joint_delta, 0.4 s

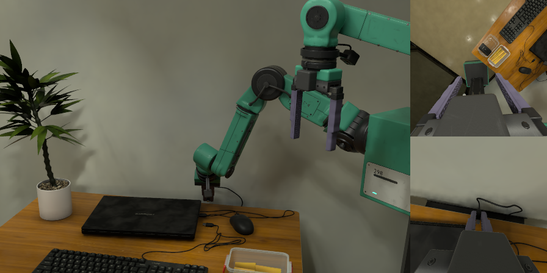R joints -41 134 -36 101 104 -36 144, 217 -635 23, -35 -43 -83, -77 64 0, 11. L joints 147 -4 -102 62 148 -104 67, 384 -67 410, 0 0 -100, 0 -100 0, 80. Torso joints 673. Camera 1041 496 669, -56 -78 -29, -82 58 1

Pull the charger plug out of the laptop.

R557499513586429463587489 L499498500497499499499500
